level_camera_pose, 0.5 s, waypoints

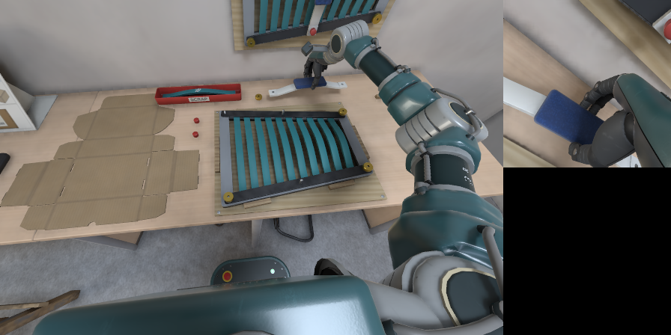R 223 463 641, 0 100 0, -15 0 99, 45, tips 15 16 124, 24 75 125, 6 75 125, -10 42 56, -22 42 51. Base. Head -6 60. Camera 534, 0 87 49, 100 0 0
R556616410500600500485500599045t500500500i500500500m500500500r500500500l500500500 B500500500 E500500

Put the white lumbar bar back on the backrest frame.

R549604390499600500442500582030t501522496i499488498m500489497
